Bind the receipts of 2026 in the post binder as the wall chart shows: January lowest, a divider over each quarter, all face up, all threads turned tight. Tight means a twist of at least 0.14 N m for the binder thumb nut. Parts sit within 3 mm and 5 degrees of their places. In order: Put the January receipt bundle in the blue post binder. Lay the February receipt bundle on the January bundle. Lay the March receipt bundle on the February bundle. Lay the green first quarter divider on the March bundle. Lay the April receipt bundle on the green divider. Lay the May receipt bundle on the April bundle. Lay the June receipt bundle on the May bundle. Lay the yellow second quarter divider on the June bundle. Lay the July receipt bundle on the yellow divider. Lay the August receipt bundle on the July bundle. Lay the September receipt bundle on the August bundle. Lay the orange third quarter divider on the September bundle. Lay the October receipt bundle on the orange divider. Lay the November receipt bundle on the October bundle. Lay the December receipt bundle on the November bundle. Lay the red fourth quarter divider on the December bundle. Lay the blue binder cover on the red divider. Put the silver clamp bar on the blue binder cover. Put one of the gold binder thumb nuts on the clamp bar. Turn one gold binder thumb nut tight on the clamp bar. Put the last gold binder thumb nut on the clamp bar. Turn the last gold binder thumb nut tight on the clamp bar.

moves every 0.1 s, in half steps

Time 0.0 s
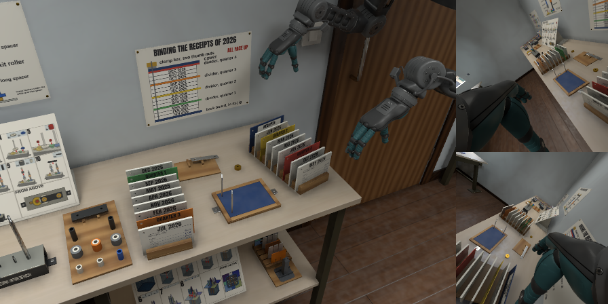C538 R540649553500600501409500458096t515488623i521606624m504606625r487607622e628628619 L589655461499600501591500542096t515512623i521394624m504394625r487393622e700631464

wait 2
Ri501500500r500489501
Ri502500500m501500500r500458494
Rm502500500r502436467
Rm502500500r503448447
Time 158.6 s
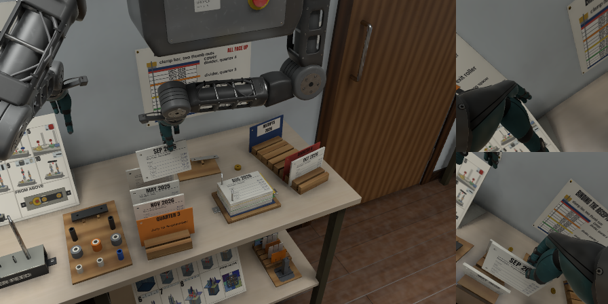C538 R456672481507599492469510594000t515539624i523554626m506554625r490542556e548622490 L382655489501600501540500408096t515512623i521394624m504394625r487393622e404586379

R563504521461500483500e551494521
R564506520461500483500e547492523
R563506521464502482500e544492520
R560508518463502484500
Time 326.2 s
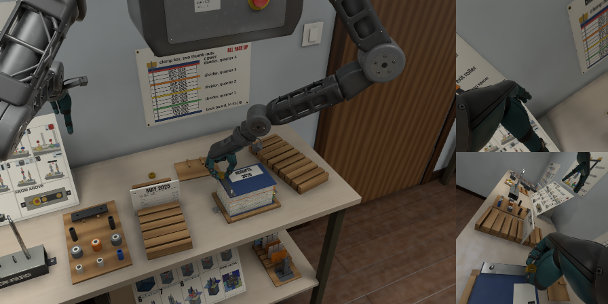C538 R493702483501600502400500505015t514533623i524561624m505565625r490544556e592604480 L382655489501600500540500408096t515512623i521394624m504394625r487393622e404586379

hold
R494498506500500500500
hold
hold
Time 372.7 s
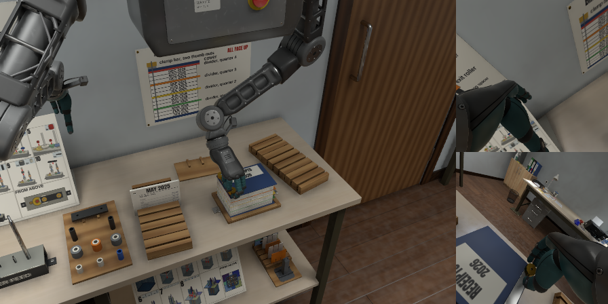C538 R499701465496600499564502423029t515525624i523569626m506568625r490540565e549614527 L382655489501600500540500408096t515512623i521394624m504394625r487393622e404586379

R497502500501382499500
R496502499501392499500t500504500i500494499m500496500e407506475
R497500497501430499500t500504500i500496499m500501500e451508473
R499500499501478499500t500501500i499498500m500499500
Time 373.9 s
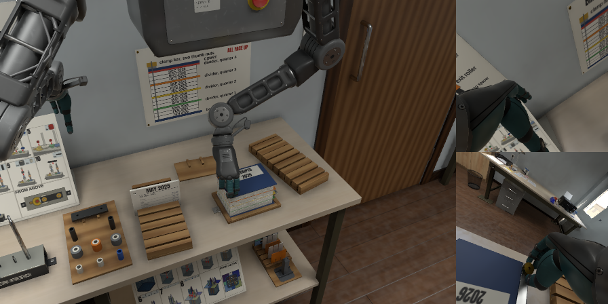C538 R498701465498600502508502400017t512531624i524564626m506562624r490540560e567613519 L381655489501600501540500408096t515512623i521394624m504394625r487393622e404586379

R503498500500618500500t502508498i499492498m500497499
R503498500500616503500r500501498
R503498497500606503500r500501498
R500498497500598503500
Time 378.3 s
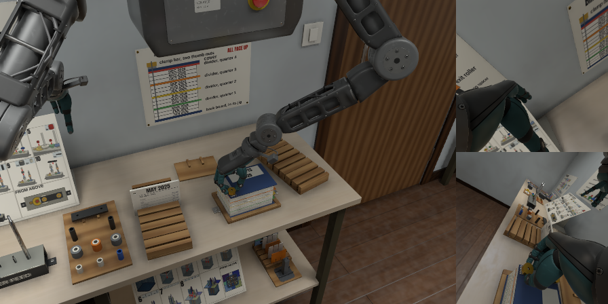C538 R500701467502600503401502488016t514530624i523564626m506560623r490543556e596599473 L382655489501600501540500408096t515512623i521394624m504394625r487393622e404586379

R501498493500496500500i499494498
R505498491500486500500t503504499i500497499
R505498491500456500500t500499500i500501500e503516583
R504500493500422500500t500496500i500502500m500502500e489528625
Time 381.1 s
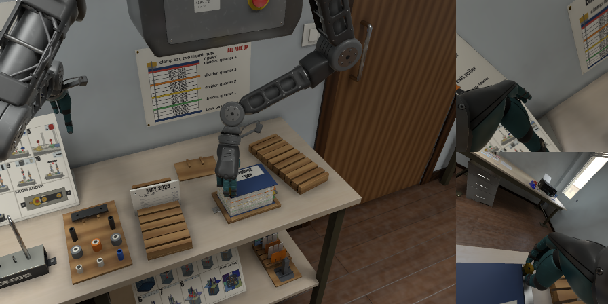C538 R499701466498600502477502403016t513530624i525563626m506560624r490540559e577611513 L381655489501600501540500408096t515512623i521394624m504394625r487393622e404586379

R504498498500612500500e593464412
R504498496501608501500i498490497r500501498
R504498496501604501500e561464378
R503498494501604501500e542462366
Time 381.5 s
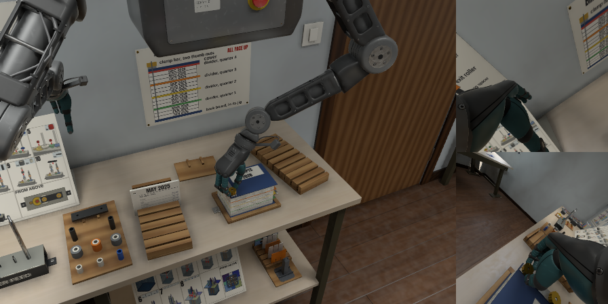C538 R500701466500600503416502446016t514530624i524563626m506559624r490542556e593605493 L381655489501600501540500408096t515512623i521394624m504394625r487393622e404586379

R501498493499594501500t504507499i499493498r500501500e522462358
R505498491499558501500t501502500i500498500r500500501e510472402
R505498491501510501500t500499500i500502500m500502500e505490480
R503500494503456500500t500497500i500504500m500503500e499516571
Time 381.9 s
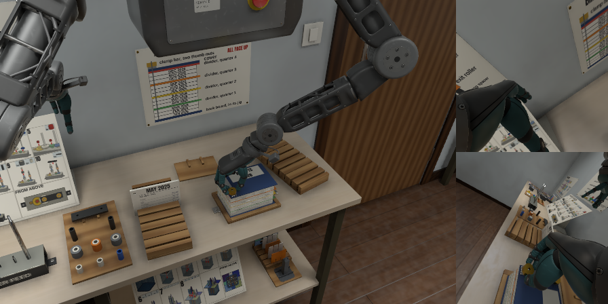C538 R500701466501600503401501485018t513529624i524564626m506560624r490542557e596600476 L381655489501600501540500408096t515512623i521394624m504394625r487393622e404586379

R503500494503420500500t500495499i500506499m500506500e484530621
R503502497501400499500t501495500m500507501r500499504e468534629
R504500496500392500500t501498500i500503500m500507501r500499505e448534624
R500500497497386500500m500503501r500498506
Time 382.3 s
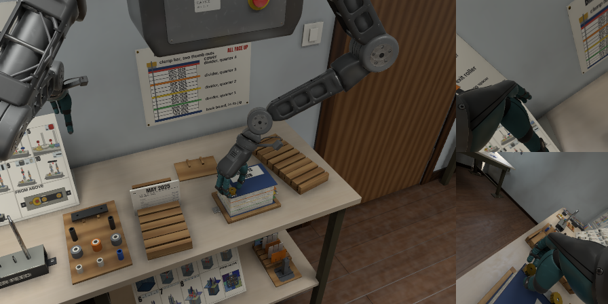C538 R501701465499600504429502430030t514524624i524570625m506568625r490541560e591606500 L382655489501600500540500408096t515512623i521394624m504394625r487393622e404586379

R499500501500384500500t501501500i500499500r500499505e413536600
R499502501500384500500
R497502497499382499500r500500502
R496502502499382499500
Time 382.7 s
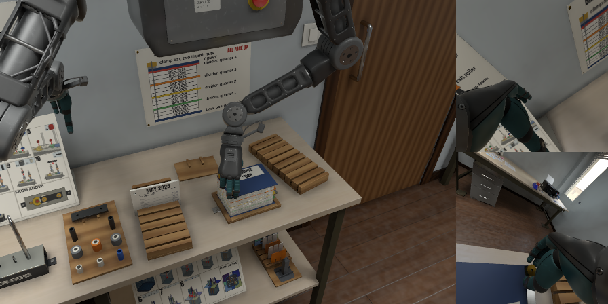C538 R500701465496600502501502400029t515525624i524569625m506569625r490540565e573612517 L382655489501600500540500408096t515512623i521394624m504394625r487393622e404586379

R496500502500382500500
R497500500500382500500
R496502502501382499500t500501500i500497500m500498500
R494502500501384499500t500504500i500495500m500495500
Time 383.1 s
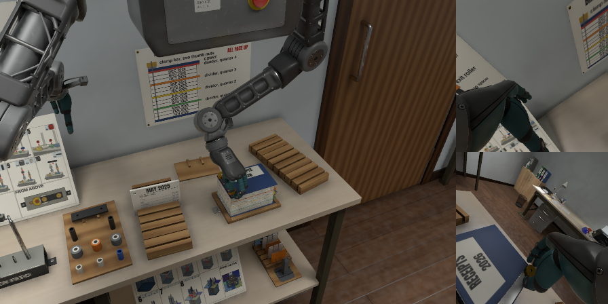C538 R500701465496600499573502432028t516525624i524568625m506569625r490540565e550616522 L382655489501600500540500408096t515512623i521394624m504394625r487393622e404586379

R497502500501384499500i500495500m500495500
R497502497500414500500t499503500i500495500m500495500
R494500497500456500500t499501500i500499500m500500499
R497500497501518499500t500505499i499498499m500498499r500501499
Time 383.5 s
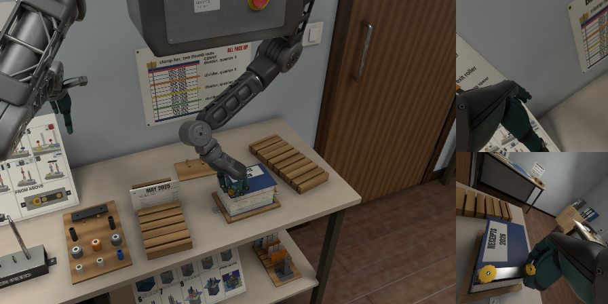C538 R499701465498600497598502482021t516528624i524564626m506564626r490540565e534617521 L381655489501600500540500408096t515512623i521394624m504394625r487393622e404586379

R497500500501572499500t501509497i499496498m500497498r500500497
R500498500500606500500t500506498i499496498m500498499
R500498500500616500500t501504499i500496499m500498500r500500497
R500498500500618500500t502505499r500500497
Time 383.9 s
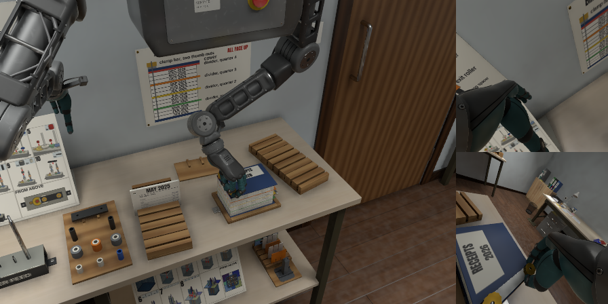C538 R499701465497600499578502437019t514529624i524564625m506563624r490540563e550617521 L381655489501600501540500408096t515512623i521394624m504394625r487393622e404586379

R500498500500618500500t503507499i499496500m500498500
R502498504500618500500t506508499i499495499m500498499r500501497
R504498504500618500500t507508499i499494499r500501497
R503500500500618500500
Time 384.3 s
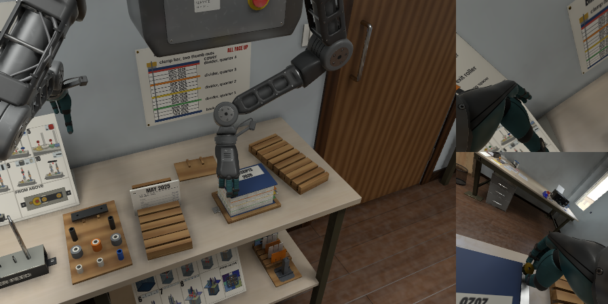C538 R499701466497600502497502400017t513531624i524564626m506561624r490541559e572613516 L381655489501600501540500408096t515512623i521394624m504394625r487393622e404586379

R504500498500618500500t505508498i498492498m500497500r500501498e604466425
R503498497500614500500r500501498
R503498494501608501500
R501498496501604501500e559464377
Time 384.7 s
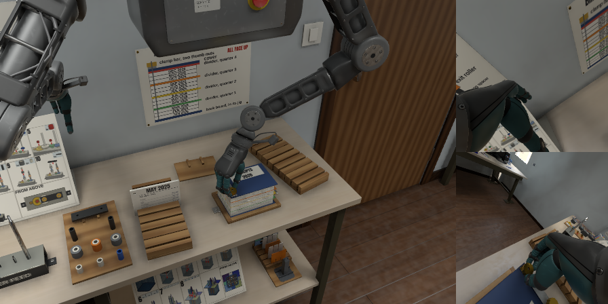C538 R499701466500600503426502432016t514530624i523563626m506559624r490542556e590606499 L381655489501600501540500408096t515512623i521394624m504394625r487393622e404586379

R500498494500604503500e542462363
R500498494499592501500t503507499i500495499m500500499r500501500e524462359
R504496493499556501500t501502500i500499500m500500499r500501500e512474406
R505498491501510501500t500499500i500502500m500501500r500499500e507492481
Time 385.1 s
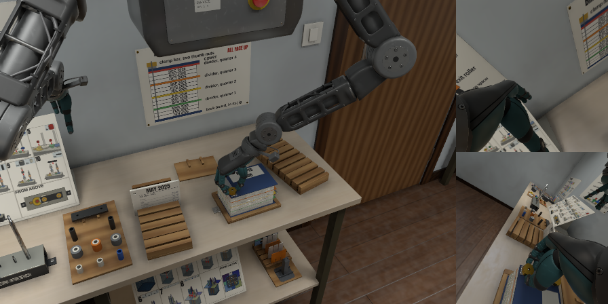C538 R500701466501600502401502485017t513529624i524563626m506560624r490543556e596600476 L382655489501600501540500408096t515512623i521394624m504394625r487393622e404586379

R503498494503458500500t501497500i500504500m500503501r500499500e499514571
R503500494503420500500t501495500i500506500m500506501r500499501e484528621
R503502497500400500500t502495500i500505500m500508500r500499505e468532629
R503502497500396500500t501498500i500502500m500507500
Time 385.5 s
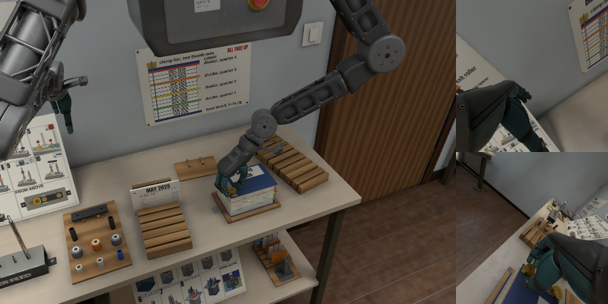C538 R501701466500600505412502452026t513526624i524568626m506565625r490542557e593604494 L381655489501600501540500408096t515512623i521394624m504394625r487393622e404586379

R499500499499392501500t501500500m500503500r500499506e430534613
R499500501499388499500r500499505
R497500500499384499500r500500504
R497500500499382499500r500500503
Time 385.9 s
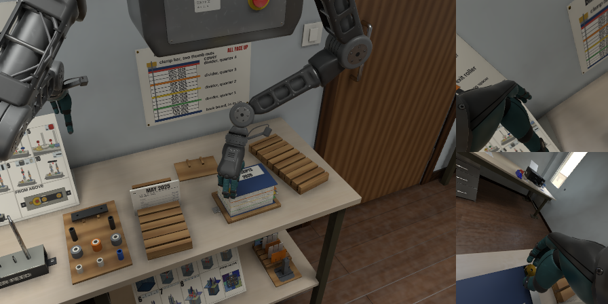C538 R500701465497600503479502402030t515525624i524569626m506569625r490540564e578611514 L382655489501600500540500408096t515512623i521394624m504394625r487393622e404586379

R497500500499382499500
R497500500500382500500
R496502502500384500500
R496502502500384500500t500501500i500497499m500499500
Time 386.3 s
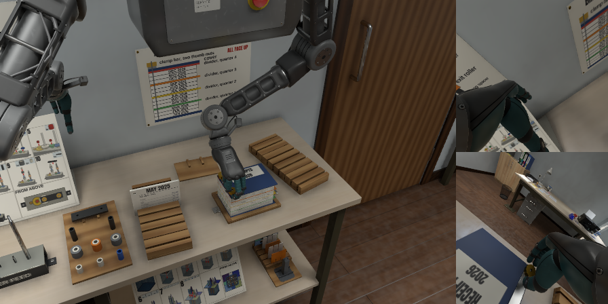C538 R500701465496600500556502417029t515525624i524569626m506569625r490540566e556615522 L382655489501600500540500408096t515512623i521394624m504394625r487393622e404586379

R496502502500384500500t500505500i500493499m500496500
R496502499500384500500m500496500
R496502499501410499500t500504500m500495500
R497500500501454499500t500499500i500498500m500495500
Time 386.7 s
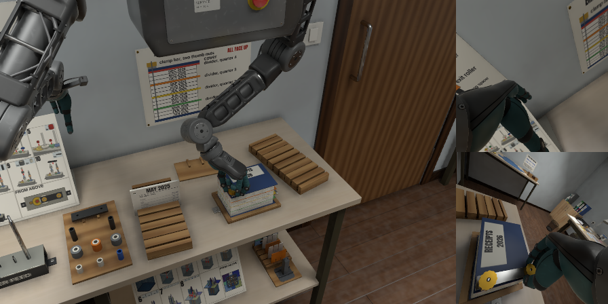C538 R499701465497600497597502478021t516528625i524564625m506565625r490540566e535616522 L381655489500600500540500408096t515512623i521394624m504394625r487393622e404586379

Rt500503499i500498500m500499500
Rt500507498i499497499m500499499r500500497
R496500502t500509498m500499498
R497500500501510501500t500509498i499496499m500497498r500500497
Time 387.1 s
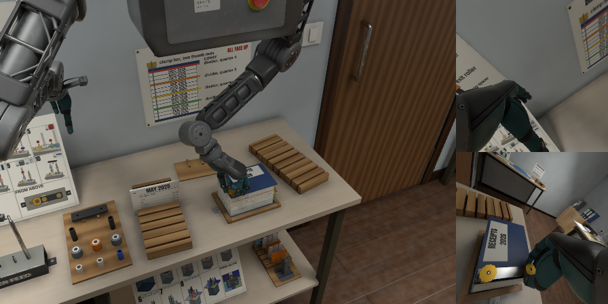C538 R499701465498600497599501483020t515529624i524564625m506565625r490540564e534616521 L381655489501600500540500408096t515512623i521394624m504394625r487393622e404586379

R499500499501550501500t501506499r500500497
R499500499500590500500t501504499i500496499
R500500500499612499500m500498500r500500497
R499500499499616499500r500501497
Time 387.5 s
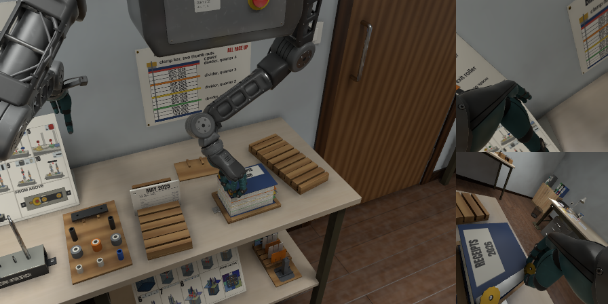C538 R499701465497600499577501436019t515529624i524564625m506563624r490540561e547617522 L382655489501600501540500408096t515512623i521394624m504394625r487393622e404586379

R500500500500616500500t502506499i499496499
R501500501500616500500t505507499r500501498
R503500503500616500500t506509498m500499499r500501498
R506498503500616500500r500501498
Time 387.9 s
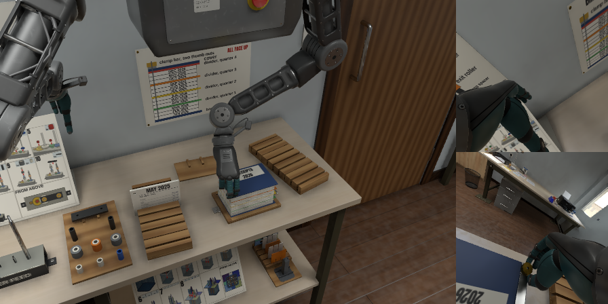C538 R498701465497600501517501401016t508532623i524563625m506563624r490542558e569613518 L381655489501600501540500408096t515512623i521394624m504394625r487393622e404586379

R510500501500616500500t505507498i499493498m500497499
R508500497500614500500t505506499r500501499e601466417
R508498494500610500500
R507498493500604500500
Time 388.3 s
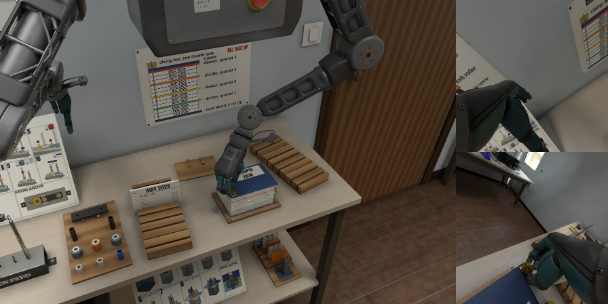C538 R499701466499600503440502420013t509533623i524563625m506560623r490543556e588607503 L381655489501600501540500408096t515512623i521394624m504394625r487393622e404586379

R505498491500602500500i499494499e552464373
R501498490500600500500e532462356
R504498490500578500500t503503499i499497499e517466375
R507498487t500501500i500501500e508480430
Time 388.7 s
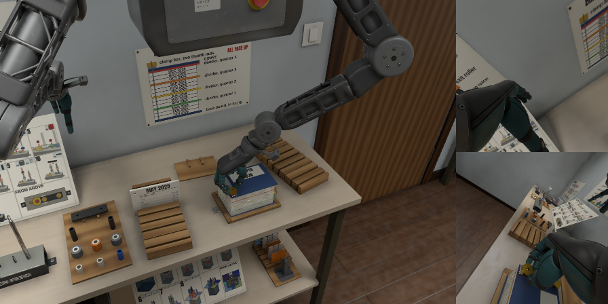C538 R500701467501600503402502482013t508533623i524562626m506559623r490543556e596600479 L382655489501600501540500408096t515512623i521394624m504394625r487393622e404586379

R504498490501486501500t501498500i500503500m500502500e503502520
R503500491501440501500t502496500i500504500m500505500e492522598
R501502493500410500500t502496500i500504500m500505500e475532628
R501502496500398500500e459534627
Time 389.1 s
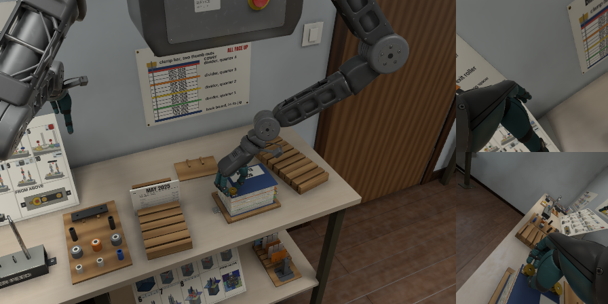C538 R501701466500600504411502454022t508529623i524567626m506564623r490543556e594603491 L382655489501600501540500408096t515512623i521394624m504394625r487393622e404586379

R500500497500394500500
R500500500500388500500t501499500e422534611
R499500501500384500500
R499500499499382499500t502498501m500501501r500499504
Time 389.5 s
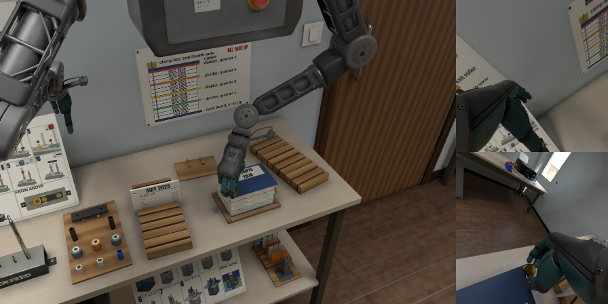C538 R500701466497600504467502406024t509527623i524568626m506565624r490543556e581610513 L382655489501600501540500408096t515512623i521394624m504394625r487393622e404586379

R497500500499382499500t503498501m500502501r500499505
R497500500499382499500t504498501m500502501r500498506
R497502500499382499500
R497502500500382500500t502499500
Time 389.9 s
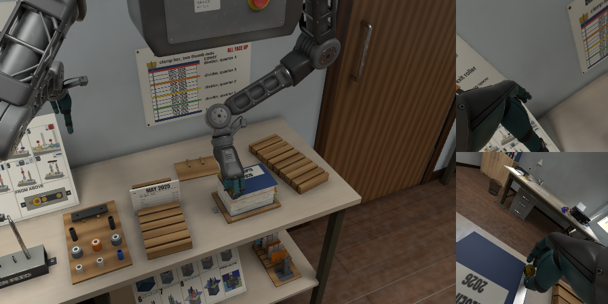C538 R500701465496600500546502411027t514526624i524568626m506567625r490541562e559615522 L382655489501600500540500408096t515512623i521394624m504394625r487393622e404586379

R494502500500384500500t501504501i500493500m500496501r500499504
R496504499500384500500
R497504500501390499500t500504500m500496500
R499500499501424499500t500502499i499498499m500499499
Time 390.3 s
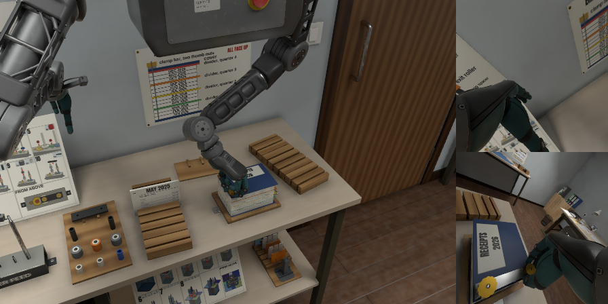C538 R500701465497600497595502470021t515528625i524564626m506564626r490540566e537616522 L381655489501600500540500408096t515512623i521394624m504394625r487393622e404586379

R499500499501470499500t500506498i499496498m500498499r500500499
R499500499500534500500t500510497i499493498m500496498r500500497
R496498499500586500500
R497498500500612500500t500508498m500498499r500500497
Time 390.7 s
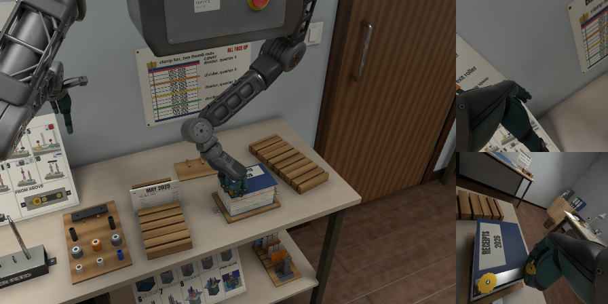C538 R499701465497600498590502457018t514530624i525563626m506562625r490540564e540617522 L381655489501600501540500408096t515512623i521394624m504394625r487393622e404586379

R499498499500616500500t502506499i498494499r500500497
R499498499500616500500t502507498i498494498
R500498500500618500500t505508498r500500497
R503500503500618500500t507509498i499495498m500499500r500501497
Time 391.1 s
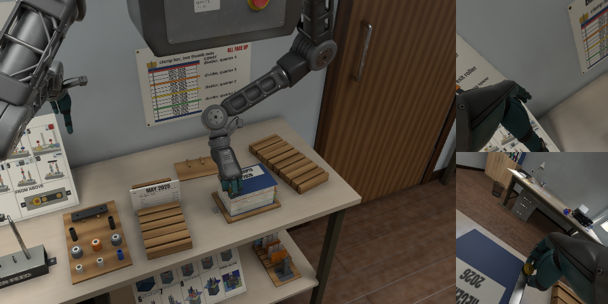C538 R499701465497600501530502405015t509531623i524562626m506561624r490540560e562615521 L381655489501600501540500408096t515512623i521394624m504394625r487393622e404586379

R506500503500618500500t510508499i499494498
R507500501500616500500i499492498m500498500r500501498
R508500497500614500500r500501498
R507500496500610500500e590466400
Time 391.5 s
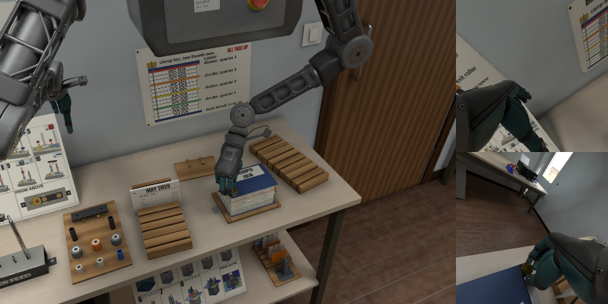C538 R499701466498600503451502413015t512531624i524563626m506559624r490541557e583609510 L381655489501600501540500408096t515512623i521394624m504394625r487393622e404586379

R507500493500606500500e575466378
R505500491500602500500t507508498r500501499e558466370
R504498490499600501500e538464356
R505498489499582501500t504504499i499496499e521466368
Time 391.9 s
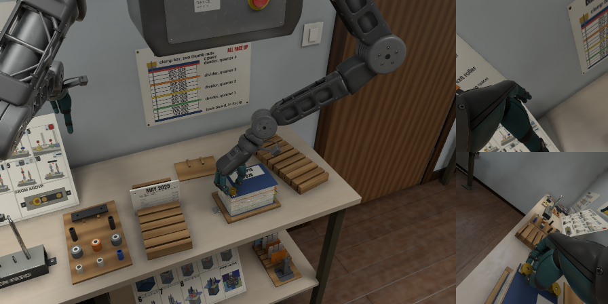C538 R500702467501600503408502460015t512530624i524562626m506559624r490542556e595602486 L381655489501600501540500408096t515512623i521394624m504394625r487393622e404586379

R508498486t500501500i500501500r500499501e510478423
R505500489503492500500t500499500i500502500m500502500e503500508
R503500491503446500500t501497500i500504500m500504500e492520586
R503502494501416499500t501495500i500506500m500507500r500499502e477530622
